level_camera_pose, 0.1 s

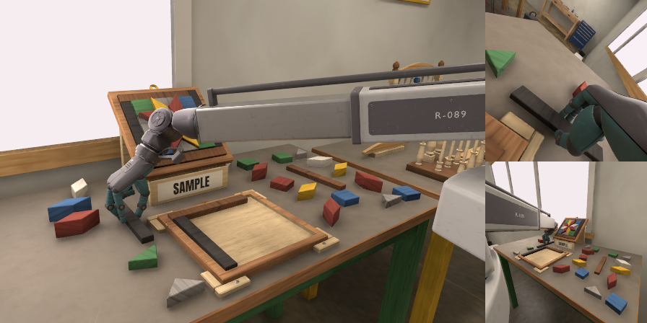R -249 421 763, 0 100 0, -80 0 -59, 22, tips 15 26 122, 23 63 123, 6 63 123, -8 29 71, -16 30 62. Base. Camera 1281, 2 34 94, 100 -5 0
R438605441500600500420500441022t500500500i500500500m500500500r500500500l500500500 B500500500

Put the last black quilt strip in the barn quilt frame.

R438602440500600500420500441007t501515496i499493499m500493497r500499496l501500497
